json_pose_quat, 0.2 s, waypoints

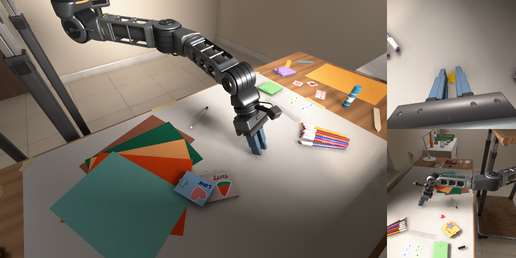R 580 -795 19, 11 -48 -87, -97 -23 0, 21. Camera 216 -990 468, 38 59 -71, 83 -56 -2
{"arm": {"position": [0.580, -0.795, 0.019], "rotation": [0.159, 0.758, -0.600, 0.200], "gripper": 0.021}}

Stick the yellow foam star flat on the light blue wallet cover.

{"arm": {"position": [0.580, -0.790, 0.013], "rotation": [0.142, 0.767, -0.599, 0.182], "gripper": 0.020}}
